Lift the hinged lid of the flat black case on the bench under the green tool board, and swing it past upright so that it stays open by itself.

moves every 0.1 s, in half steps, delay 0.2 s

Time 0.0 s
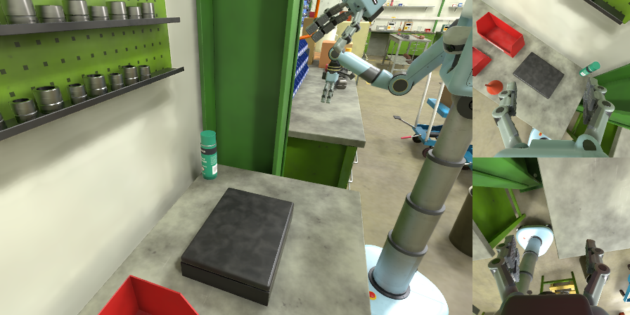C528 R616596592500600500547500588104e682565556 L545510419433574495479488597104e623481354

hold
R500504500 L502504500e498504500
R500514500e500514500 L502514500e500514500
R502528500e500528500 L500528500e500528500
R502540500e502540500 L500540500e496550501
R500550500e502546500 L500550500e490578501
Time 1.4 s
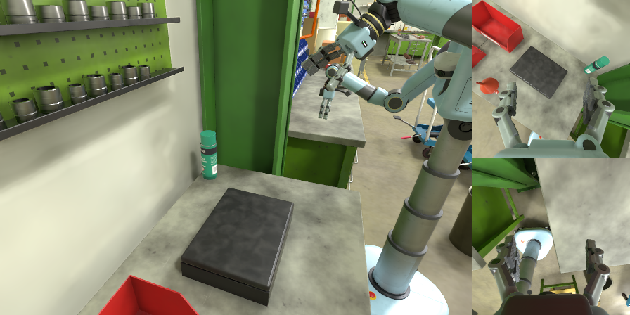C528 R616618592500600500547500588104e682585556 L545532419433575495479488597104e621507354

R500546500e500548500 L502546500e496558503
R500542500e498546500 L502540500e496554501
R500528500e496540503 L502530500e500542500
R502514500e498524502 L502514498e498528500
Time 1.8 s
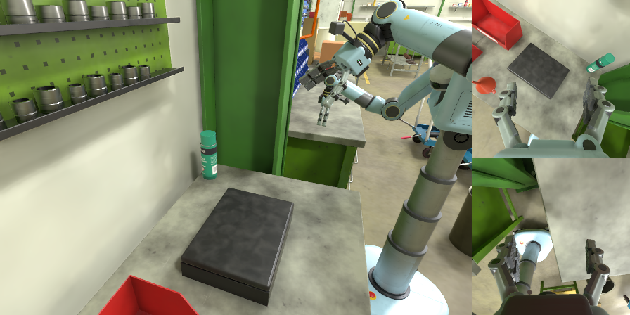C528 R616628592500600500547500588104e682595556 L545542419433574495479488597104e621518355

Le498514500
hold
hold
L500502502
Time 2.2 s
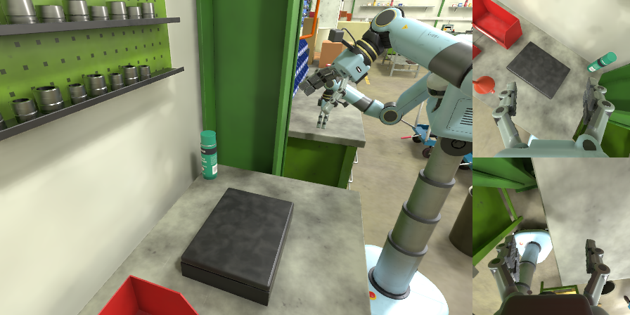C528 R616631592500600500547500588104e682600556 L545544419433574495479488597104e620525355

L498504500
R500500500 L492508499504494501500
L481518497509486505500
L469532494514478510500e496516501
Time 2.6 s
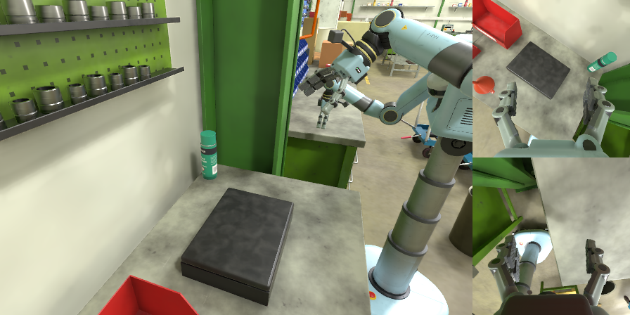C528 R616631592500600500547500588104e682600556 L545545419433574495479488597104e620524355

L458544490518472514500e496520501
L453558484524466515500e496526503
L449572481529462518500e498534500
Re500500500 L448584475531460522500e500538502
